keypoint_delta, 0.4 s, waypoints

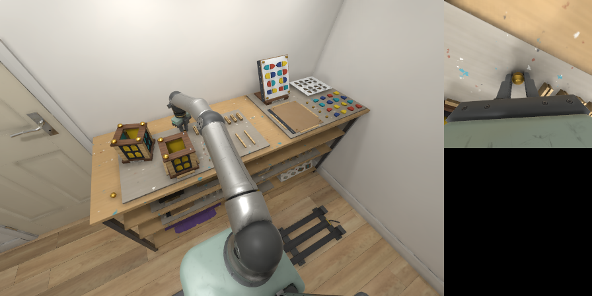R -230 701 735, 0 100 0, 57 0 82, 24. Base. Camera 727, 0 76 65, 100 0 0

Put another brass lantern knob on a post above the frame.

R503463488515501502485501499 B500500500
